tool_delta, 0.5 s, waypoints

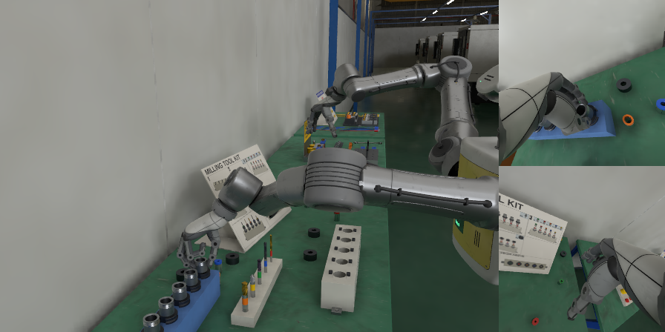R 260 297 1610, 0 100 0, -59 1 80, 104, tips 9 -10 133, 25 112 135, 7 113 135, -11 113 131. L -135 519 1021, 0 100 0, 100 0 8, 24, tips 15 -31 134, 25 -71 135, 7 -71 134, -11 -43 69. Base. Camera 627, -1 25 97, 100 2 0

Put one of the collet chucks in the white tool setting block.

R500500500 L500500447500500500484t502481494i499510497m499509497r500499494
